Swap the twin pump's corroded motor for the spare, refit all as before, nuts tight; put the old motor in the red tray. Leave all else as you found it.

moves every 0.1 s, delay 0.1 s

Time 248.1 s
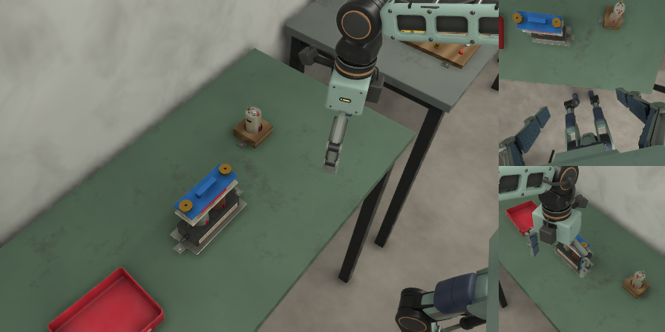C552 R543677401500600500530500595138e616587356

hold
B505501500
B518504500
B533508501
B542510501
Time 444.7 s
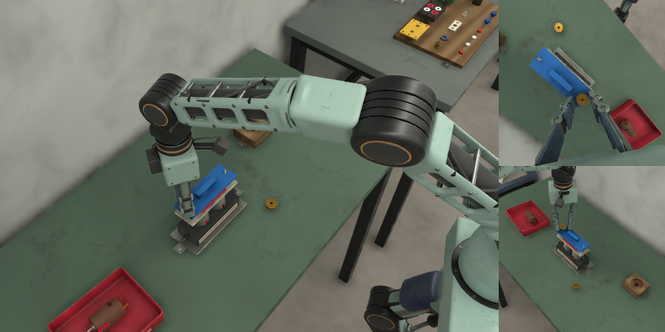C552 R470710389500600500543500410033e547615355

R500501499500440500500
R500500500500440500500
R500500500500440500500
R500500500500441499500
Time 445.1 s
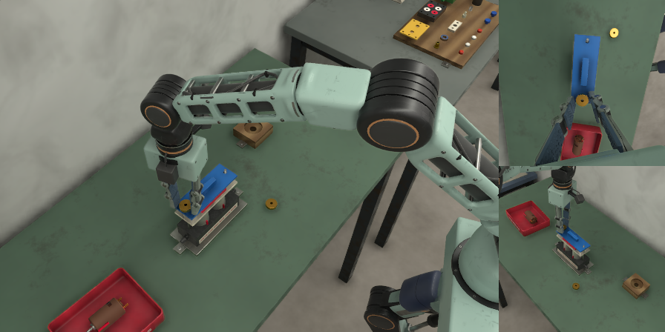C552 R470710389500600500598500479033e549613360

R500500500500442499500
R500500500499441500500
R500500500499441500500
R500500500500441500500
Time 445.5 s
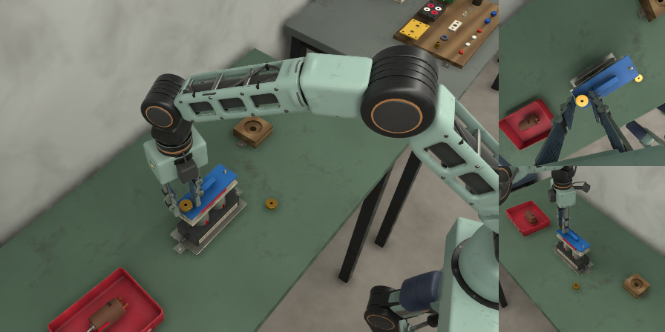C552 R470710389500600500578500563033e551613366

R500500499500441500500
R500500500500442499500
R500500500500441499500
R500501500500441500500
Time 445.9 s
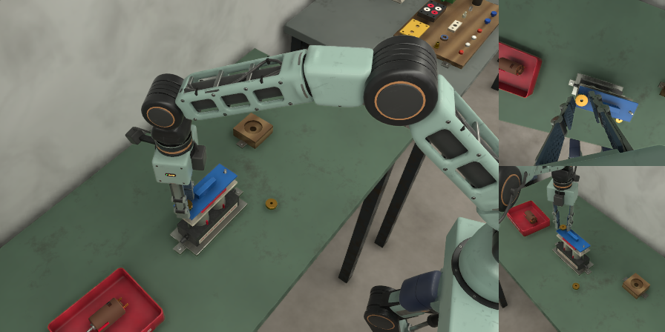C552 R470710389500600500500500600033e552613372

R500500500499440500500
R500500500499441500500
R500501500500441500500
R501500500500442500500e503504516
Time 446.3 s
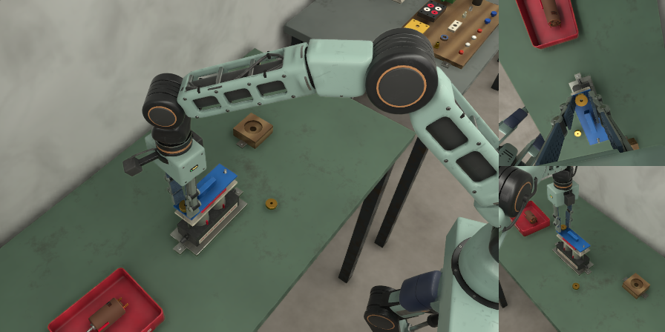C552 R470710389500600500421500562033e553614378

R500500499500441500500
R500500500500441500500
R500501500500442500500
R500500500500442500500
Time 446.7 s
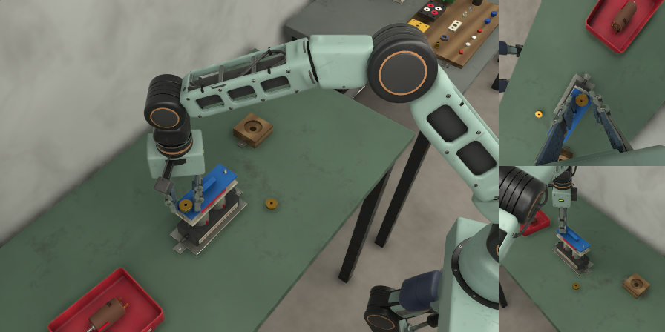C552 R470710388500600500403500477033e554616384

R500500500500441500500
R500500500500445500484
R500500500500466499500
R500500500500488500500
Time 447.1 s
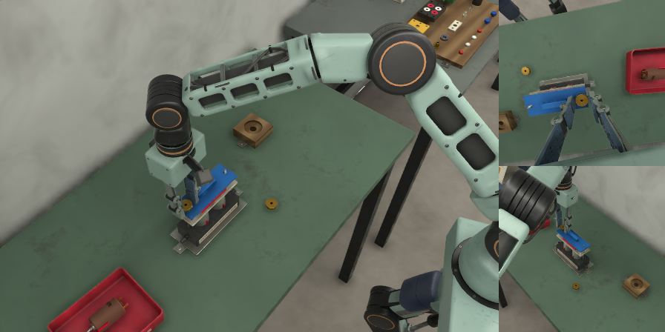C552 R470710389500600501450500413028e555618390

hold
hold
hold
R500500500499504500500
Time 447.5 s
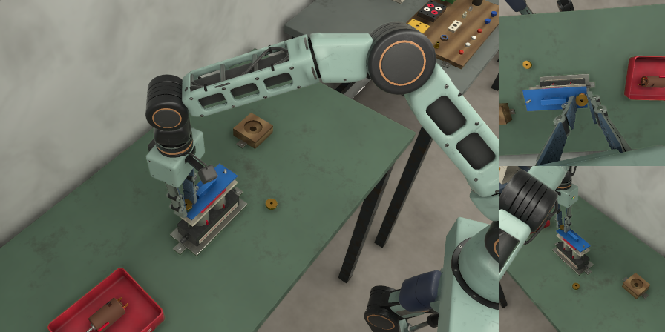C552 R470710389500600501454500411025e555618390

R500500500499525500500
R500500500500547500500
R500500500500557500500
R500500500500558500500
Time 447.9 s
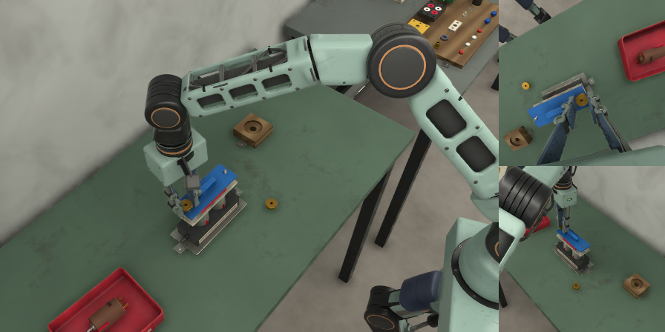C552 R470710389500600500418500443025e555617388

R500500500500559500500
R500500500500560500500
R500500500501559500500
R500500500501559500500
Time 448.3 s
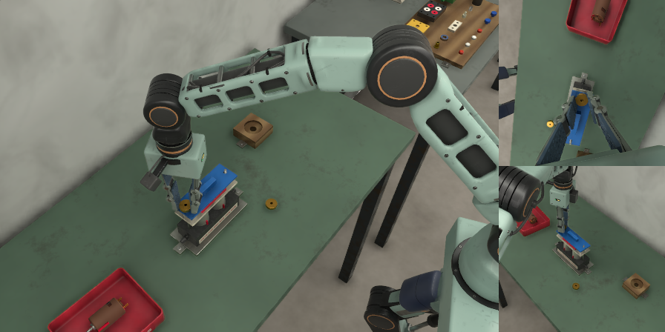C552 R470710389500600500404500528025e554615382

R500500500501559500500
R500500500501559500500
R500500500501559500500
R500500500501558500500
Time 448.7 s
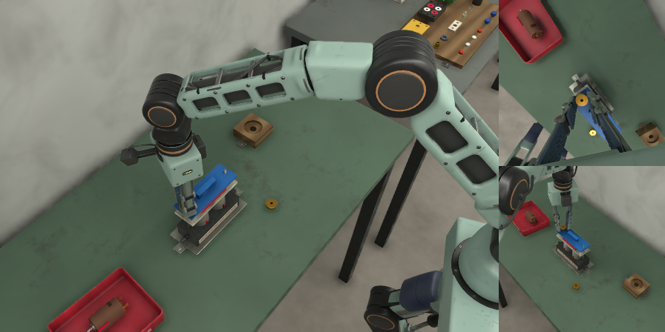C552 R470710388500600499462501593025e553614376

R499500500501559500500
R499500501501559500500
R499500501501559500500e498499489
R500500501501559500500
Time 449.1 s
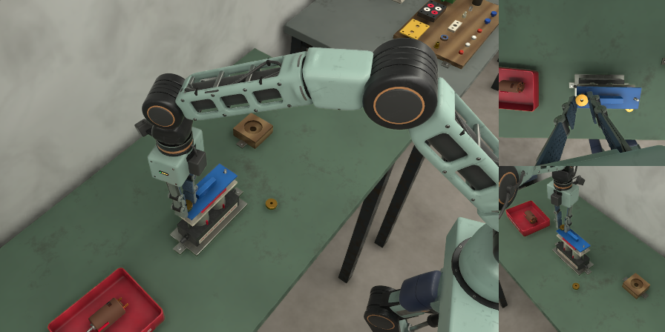C552 R470710388500600499548501588025e551613370

R500500501501559500500
R499500501501558499500
R499500501501559499500
R500500501501560499500
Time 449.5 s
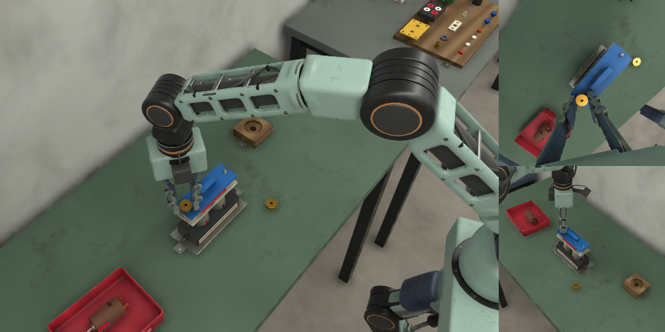C552 R470710388499600499598501517025e550613365

R500500501501559499500
R500499501501559499500
R500499501501559499500
R500499501500559500500
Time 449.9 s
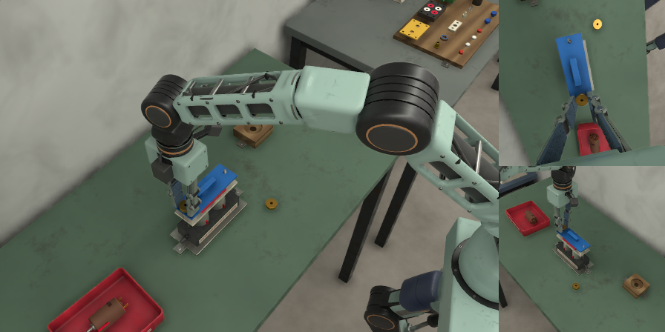C552 R470710388499600500574500433025e549613359

R500499501500559500500
R500499501500556500500
R500499501500534500500
R500499501500512500500
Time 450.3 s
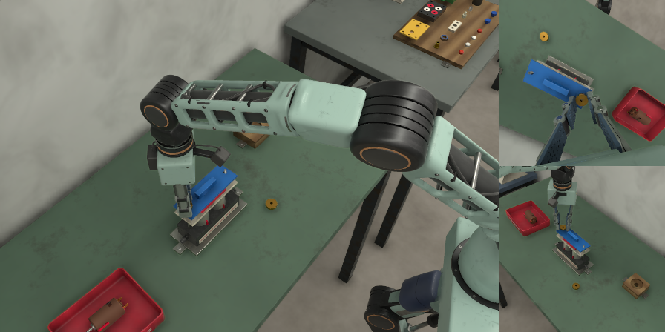C552 R470710388500600500502500400025e547615353

hold
hold
R500499501500499500510
R500499501500499500507
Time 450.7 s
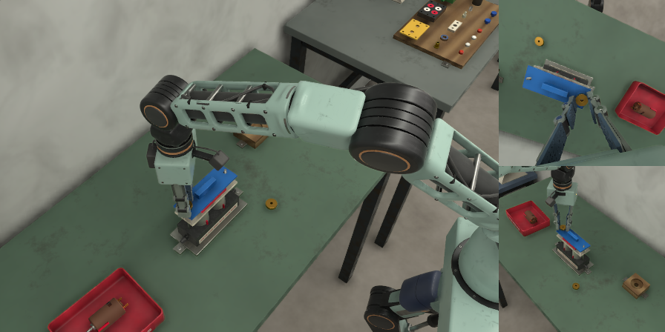C552 R470710388500600500497500400026e547615352

hold
hold
R500499499500496500500
R500501500500477500500
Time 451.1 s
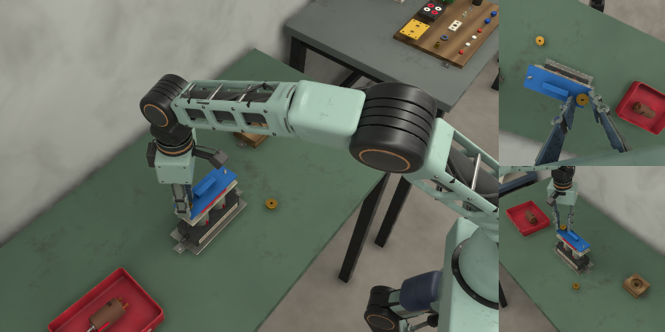C552 R470710388500600500498500400032e547615353

R500501500500456499500
R501500500500446499500
R500500500500444500500
R500500500499444500500
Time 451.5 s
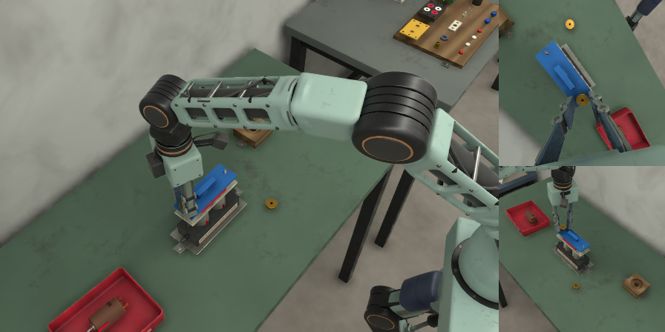C552 R470710388500600500559500419032e547615356

R500500500500444500500
R500500500500444500500
R501500500500445499500
R500500500500445499500
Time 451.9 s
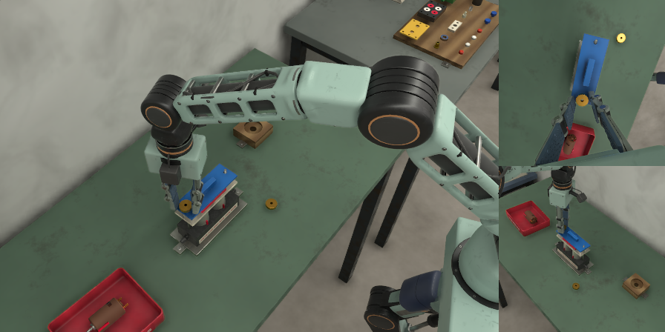C552 R470710388500600500600500491032e549613361

R500501500499445500500
R500500500499445500500
R500500500500445500500
R500500499500445500500
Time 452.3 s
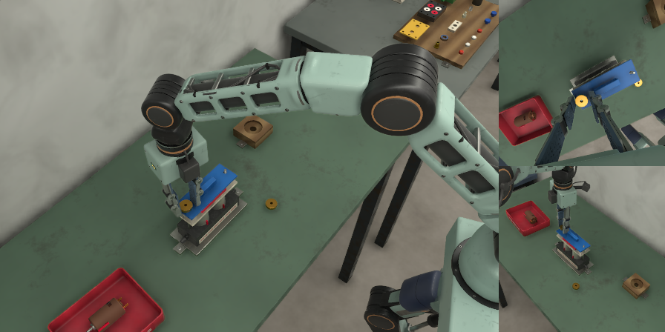C552 R470710389500600500573500568032e551613367

R500500499500444500500
R500500500500445500500
R500500500500445499500
R500500500500445499500
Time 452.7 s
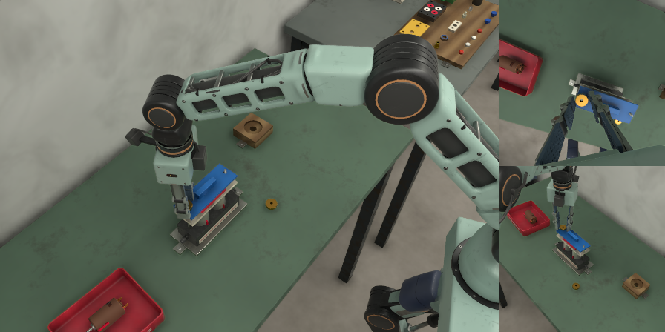C552 R470710388500600500497500600032e552613372

R500500500499445500500
R500501500499445500500
R500501500500445500500
R500501500500444500500
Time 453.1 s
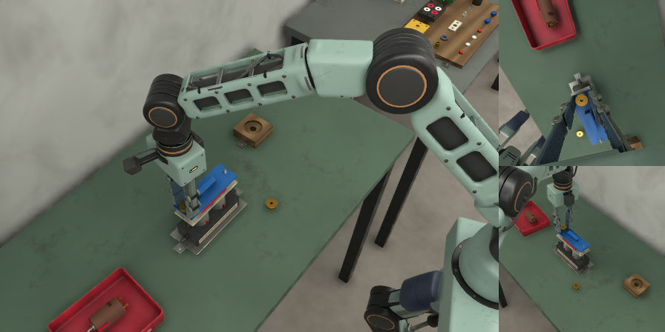C552 R470710389500600500424500565032e553614378

R500500500500449500485
R500500500500468500500
hold
R500500499500499500500
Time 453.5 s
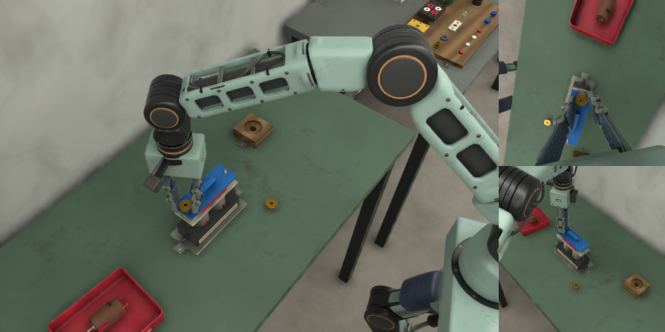C552 R470710389500600500401500510026e554615382

R500500499500500500500
hold
R500500500500504500500
R500500500500524500490
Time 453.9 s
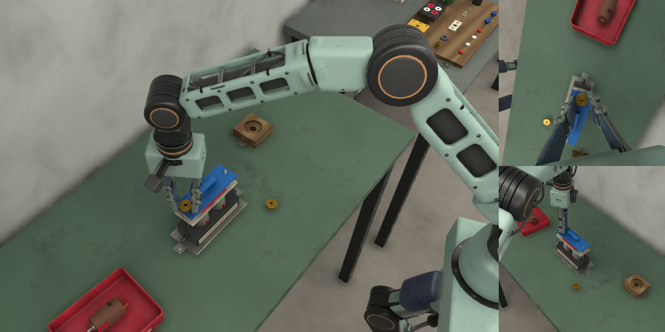C552 R470710389500600500401500511025e554615382

R500500500500544500500
R500500500500554500500
R499500500500555500500e498498491
R499500500500556500500
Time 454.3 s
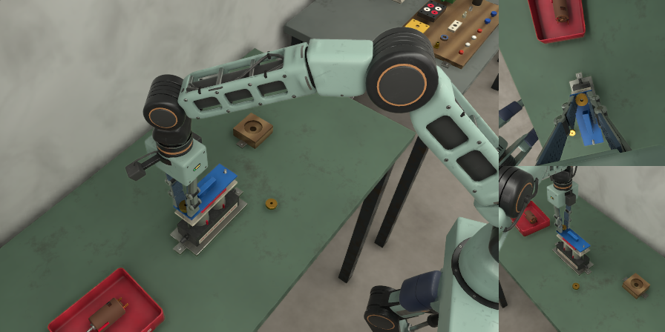C552 R470710389500600500428500569025e553614378

R499500500500555500500
R499500500501555500500
R499500500501556500500
R499500501501555500500
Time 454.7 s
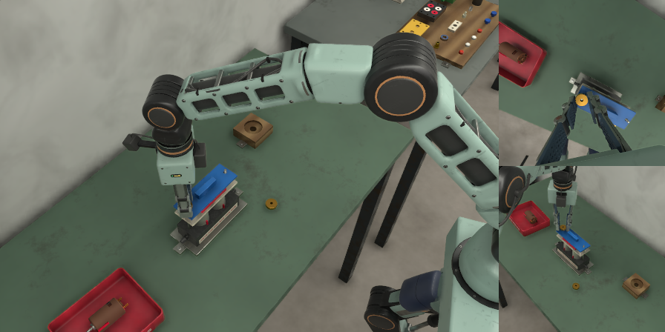C552 R470710388500600500504500600025e552613374

R499500501501555500500
R499500501501556500500
R499500501501555500500
R499500501501555500500
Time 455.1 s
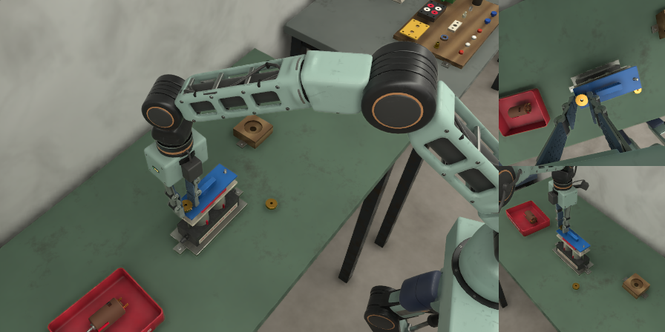C552 R470710388500600499577500564025e551613368

R499500501501556500500
R499500501501556500500
R500500502501556500500
R500499502501555500500
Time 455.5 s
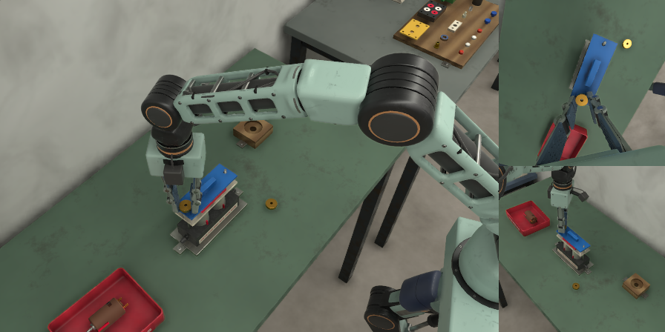C552 R470710388500600499599500485025e549613363

R500499502501555500500
R500499502501556500500
R500499502501555500500
R500499501501555500500
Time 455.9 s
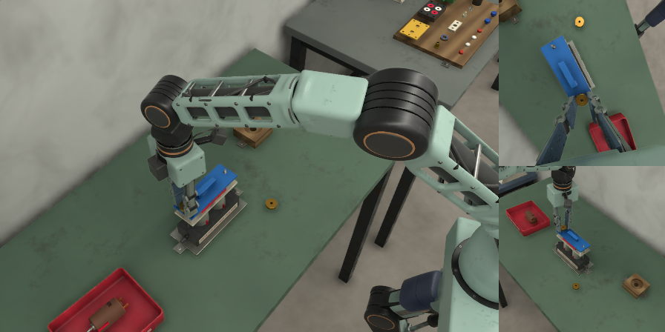C552 R470710388499600500555500416025e548614357

R500499501500552500500
R500499501500532500500
R500499501500511500500
hold
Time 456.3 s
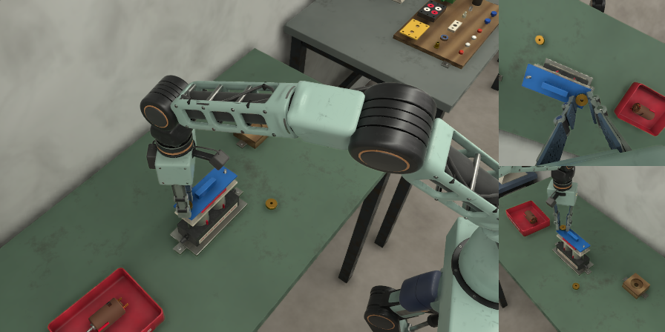C552 R470710388500600500498500400025e546615353

hold
R500499501500500500510
R500499501500500500507
hold
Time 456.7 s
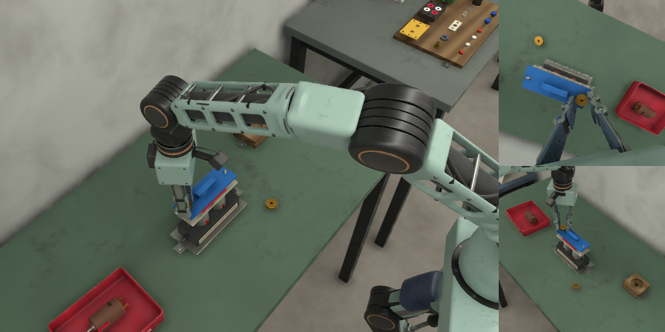C552 R470711388500600500497500400028e546616352

hold
R501499499
R500493499
R501486500500497499500
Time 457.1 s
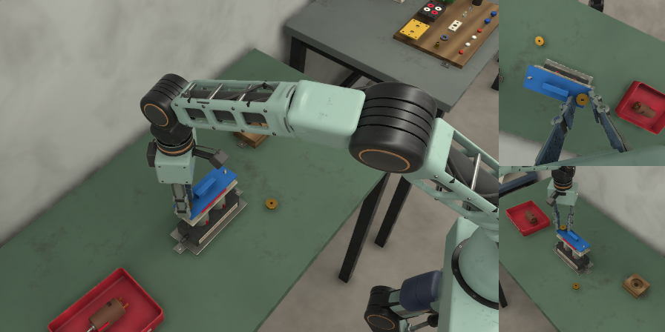C552 R470710388500600500497500400032e547615353

R508485504500485499500
R517487508500472500509
R525490512500459500500
R529494513500450500500
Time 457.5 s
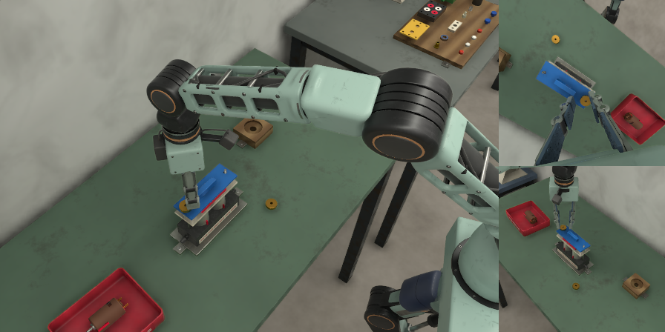C552 R475703391500600500527500404036e550611354

R530498514500446500500
R530499514500445499500
R530499514500445499500
R530500514500445499500
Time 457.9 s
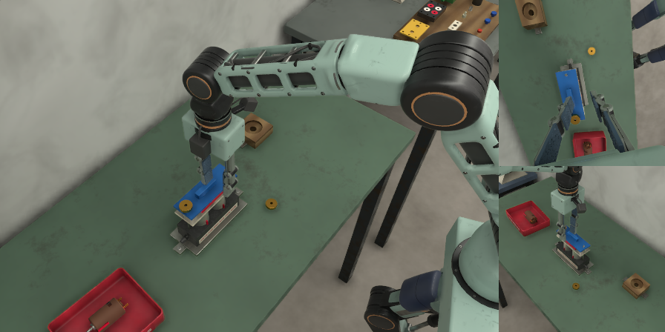C552 R488702397500600500589500454041e561602360

R531502514500445499500
R531505514500446499500
R530510514499446499500
R529517513499446499500
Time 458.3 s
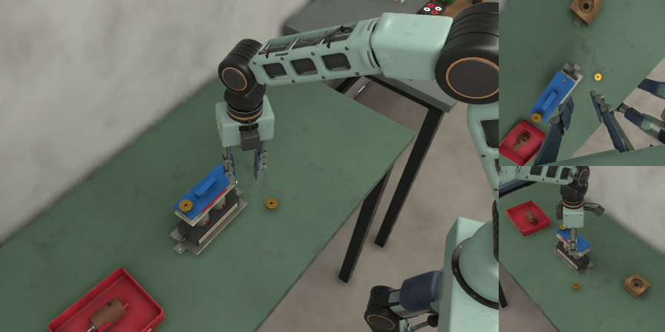C552 R501704403500600501594500534041e571597366

R529529513500448500500
R526539512500453500500
R519546509500465499500
R511548506500479499500
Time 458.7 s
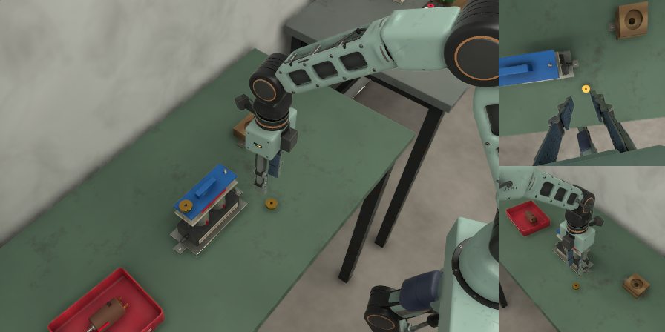C552 R513718409500600500547500588041e575596372

R505538503500490500500
R502524500
R501510500
R500504500
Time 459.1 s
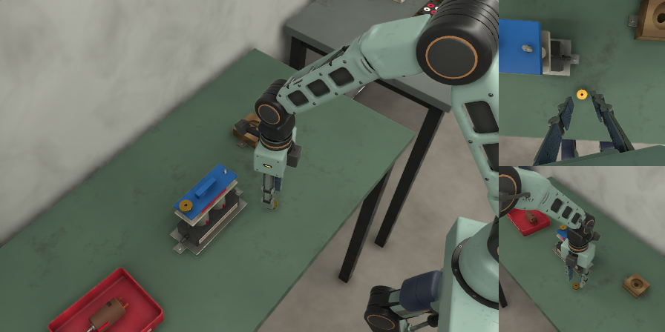C552 R515732410500600500534500594041e569601378

hold
hold
hold
R500507500
R500514500500499500500
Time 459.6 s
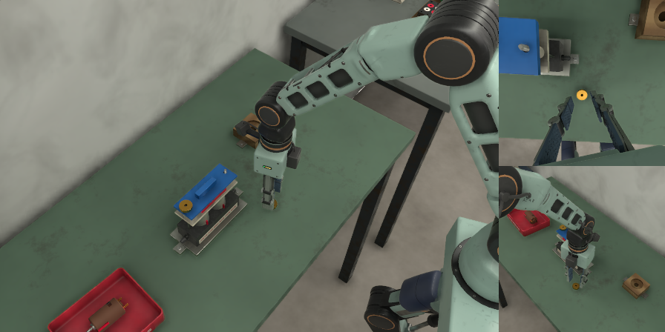C552 R515733410500600500534500594041e569601378

R500518500
R500516501
R500509500
hold
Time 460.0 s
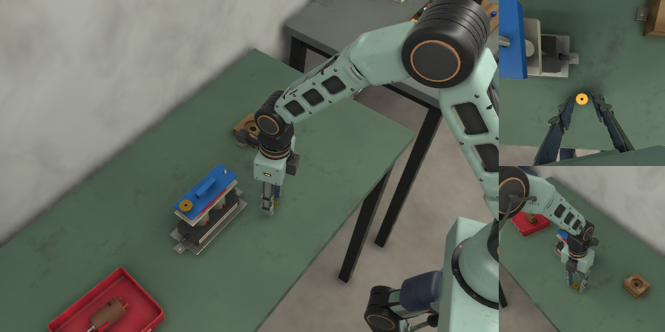C552 R515740410500600500533500594041e565604380

hold
R500500500500500500476
hold
hold
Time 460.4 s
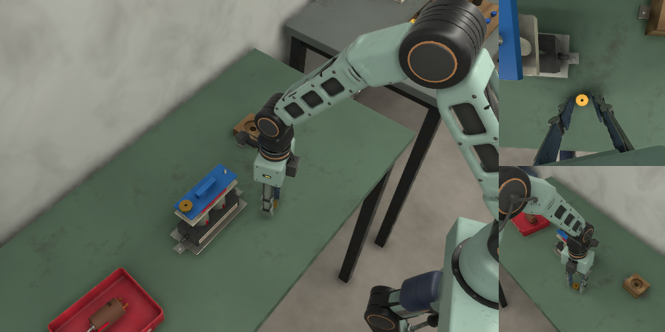C552 R515740410500600500534500594041e565605381

hold
hold
hold
hold
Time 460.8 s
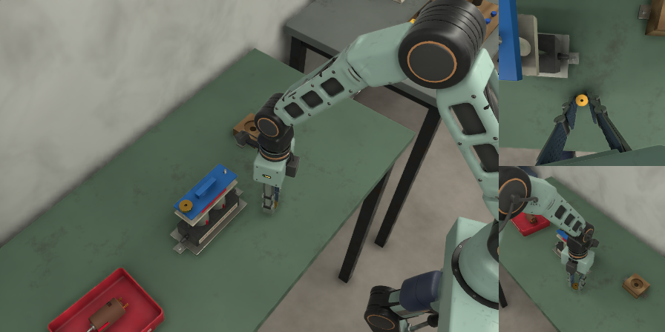C552 R515740410500600500534500594025e565605381

R500500500500500500490
hold
hold
hold
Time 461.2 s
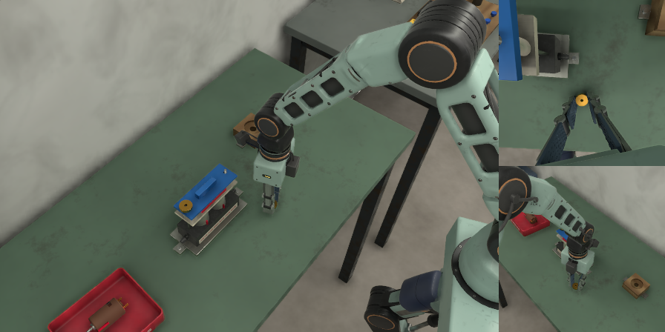C552 R515740410500600500534500594025e565605381

hold
R500492500
R500482500
R499467500500498500500
R498455500500494500500
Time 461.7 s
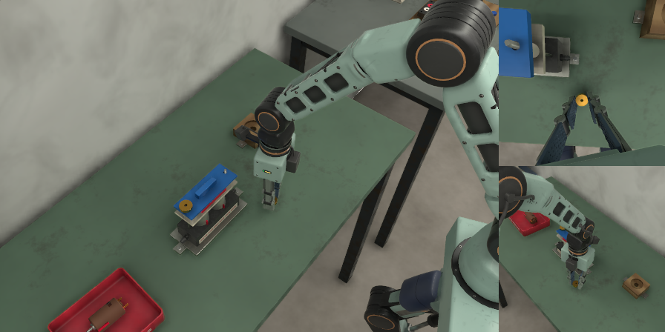C552 R515735410500600500533500594025e567603380

R496448500500485500500
R492448501500476500500
R487455501500463499500
R485464501500453499500
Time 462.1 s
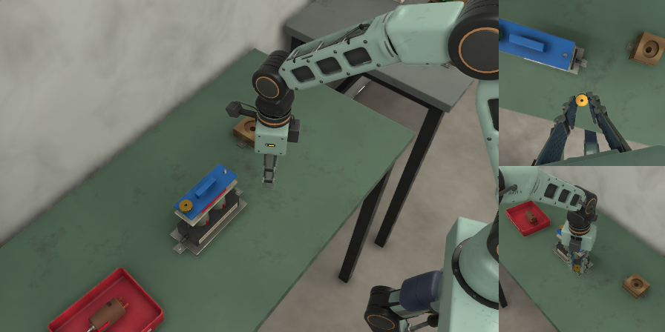C552 R512713411499600500505500600025e577596375

R483474501500449500500
R483483502500449500500
R483491502500448500500
R483497501499448500500
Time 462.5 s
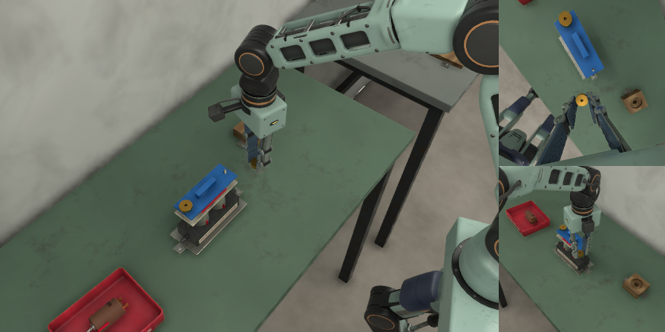C552 R505702411500600501434500575025e578596377

R484499501500447500500
R484500501500447500500
R483501501500447500500
R483502501500448500500
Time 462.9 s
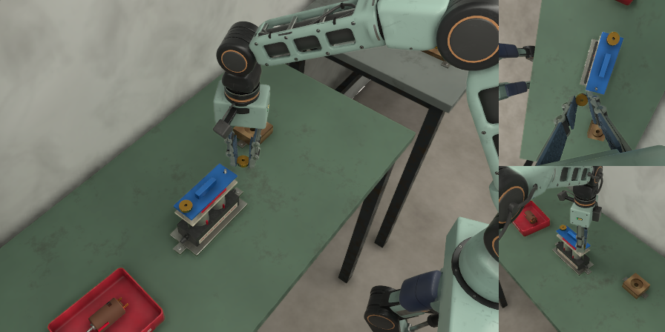C552 R498702411500600500400500505025e575599383

R483503502500448501500
R484505501499450501500
R488508501500460500500
R492509501500473500500
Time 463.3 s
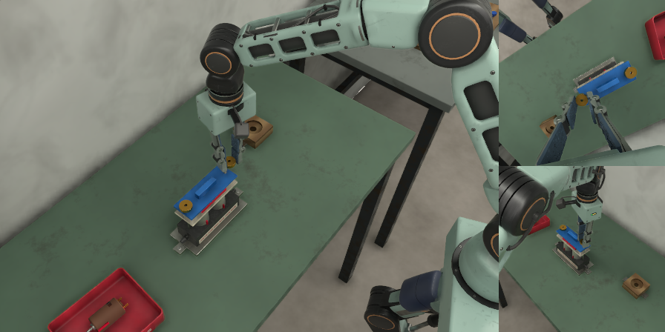C552 R491703412500600500424500435025e572605390

R496506500500485501500
hold
R500500500
R499500500500500500500
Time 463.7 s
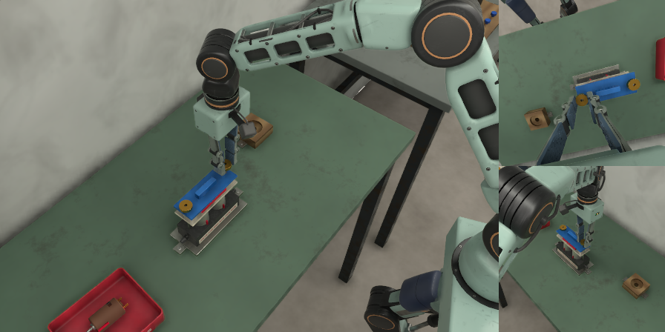C552 R489706412499600500438500421025e570607393

hold
R500500500
hold
R500503500
R500507501
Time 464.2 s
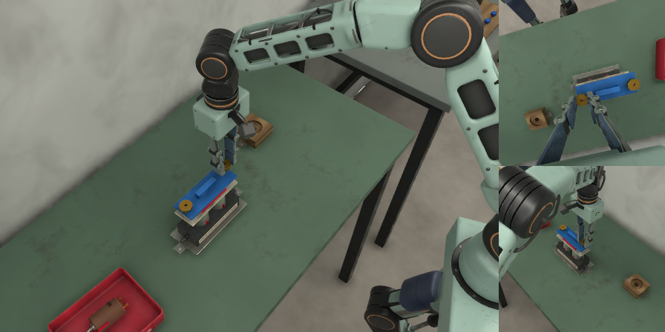C552 R489706412500600500438500421025e570607393

R500509501
R501508500
R500505500
hold
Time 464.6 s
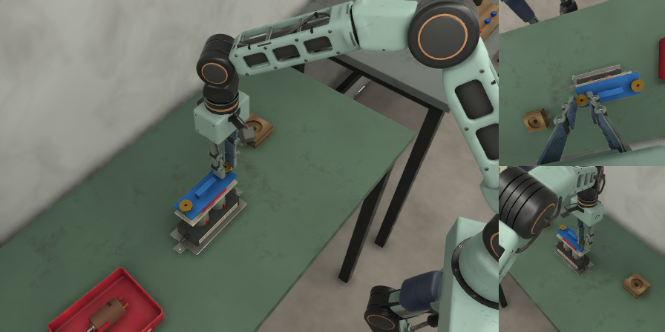C552 R489709412500600500438500421025e570608393

R500502500
hold
R500502500500504499500
R500502500500525499500
R500502500500547500500
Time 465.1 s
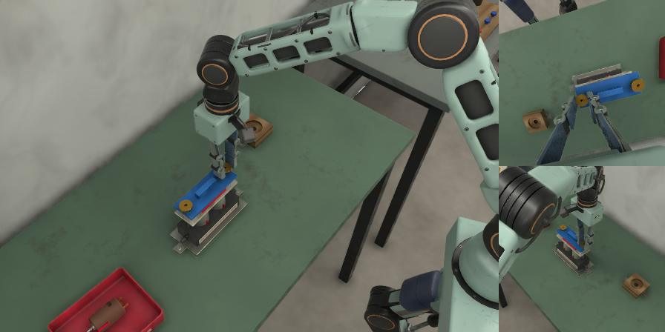C552 R489709412500600500436500423025e569608393

R500502500500557500500
R500502501500560500500
R500502501500561500500
R500502501500560500500
